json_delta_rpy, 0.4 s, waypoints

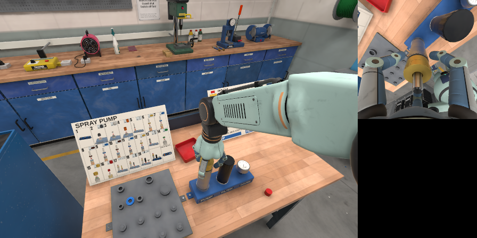R 410 126 177, 1 1 -100, -79 -61 -1, 58, tips 0 -37 146, 32 19 146, -32 19 146. Base. Camera 62 212 669, 78 2 -62, 3 -100 0

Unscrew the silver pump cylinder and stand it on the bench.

{"arm": {"position": {"x": -0.1, "y": -0.1, "z": 0.0}, "rotation": {"roll": -0.2, "pitch": 0.0, "yaw": -5.3}, "grip": 0.37, "thumb": {"thumb_x": 0.0, "thumb_y": 5.0, "thumb_z": 0.0}, "index": {"index_x": -4.0, "index_y": -2.0, "index_z": 0.0}, "middle": {"middle_x": 4.0, "middle_y": -2.0, "middle_z": 0.0}}, "base": {"forward": 0.0, "left": -0.2, "turn_left": 0.0}}
